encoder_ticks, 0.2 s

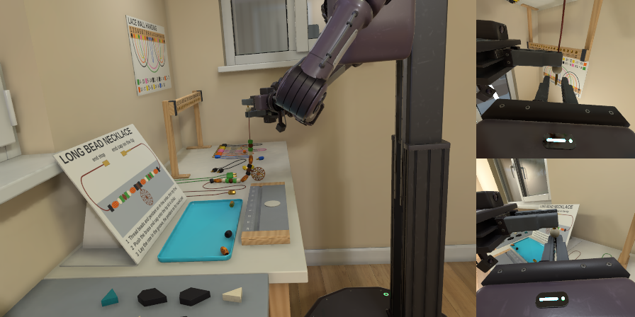R joints -39 55 -11 116 5 30 -147, 399 -175 247, 71 70 0, 70 -71 -2, 4. L joints 39 21 -106 107 52 -21 28, 400 -169 292, 71 -71 -2, 71 71 2, 22. Torso joints 836. Base. Camera 305 1141 417, 11 -96 -24, -99 -9 -8
1601,2674,1923,3373,2102,2390,380,4,2492,2282,847,3266,2644,1804,2362,22,836,0,0,2048

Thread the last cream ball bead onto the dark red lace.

1601,2674,1923,3373,2102,2390,380,0,2492,2282,848,3266,2643,1804,2362,22,836,0,0,2048
